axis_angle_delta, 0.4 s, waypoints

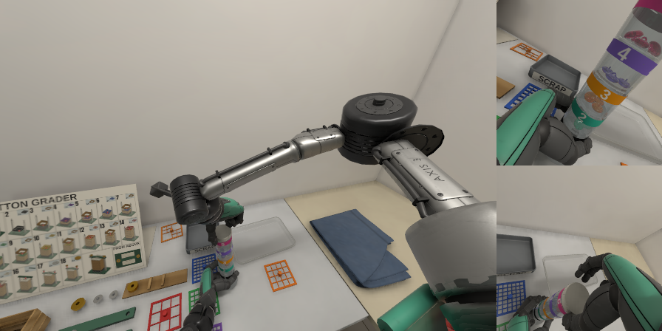R 419 -97 239, 0 -1 -100, 68 -73 0, 61, tips 15 8 124, 24 84 125, 7 84 125, -10 39 64, -21 39 59. L 416 -115 45, 30 -87 -40, -94 -33 0, 25, tips 15 -24 123, 24 -62 124, 6 -66 124, -11 -44 55, -22 -42 51. Base. Camera 105 -35 616, 80 -35 -48, -39 -92 2

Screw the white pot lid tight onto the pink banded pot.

right position: -0.1 0.5 0.0; rotation: 0.01 0.01 1.00 49.8; gripper: 6.0; thumb: 0.0 0.1 0.0; index: 0.0 0.0 0.0; middle: 0.0 0.0 0.0; ring: 0.0 0.1 0.2; little: 0.0 0.0 0.0
left position: 0.0 0.0 -0.1; rotation: -0.66 0.74 0.13 0.3; gripper: 1.0; thumb: 0.0 -3.1 -1.0; index: -0.1 0.8 -0.2; middle: -0.1 1.8 -0.9; ring: 0.0 0.1 0.0; little: 0.1 0.1 0.1
